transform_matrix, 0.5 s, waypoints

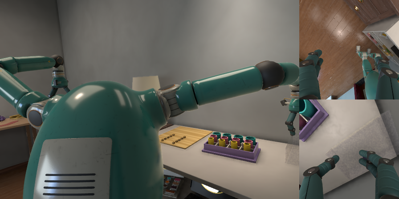R 252 -784 129, 2 -2 -100, 34 -94 2, 48, tips 0 -33 146, 12 32 147, -12 32 147. L 376 378 300, 0 0 -100, 0 -100 0, 126, tips 0 75 145, 12 -74 147, -12 -74 147. Base. Camera -558 -230 404, 99 11 -12, 10 -99 -7
right matrix: 0.940 0.340 0.016 0.252 0.341 -0.940 -0.017 -0.784 0.010 0.021 -1.000 0.129; gripper: 0.048; thumb: 0.000 -0.033 0.146; index: 0.012 0.032 0.147; middle: -0.012 0.032 0.147
left matrix: 1.000 0.001 0.001 0.376 0.001 -1.000 0.000 0.378 0.001 0.000 -1.000 0.300; gripper: 0.126; thumb: 0.000 0.075 0.145; index: 0.012 -0.074 0.147; middle: -0.012 -0.074 0.147
base: 0.000 0.000 0.000

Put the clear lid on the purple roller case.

right matrix: 0.940 0.340 0.017 0.251 0.341 -0.940 -0.017 -0.784 0.010 0.022 -1.000 0.129; gripper: 0.049
left matrix: 1.000 0.001 0.001 0.376 0.001 -1.000 0.000 0.379 0.001 0.000 -1.000 0.300
base: -0.041 -0.058 0.022
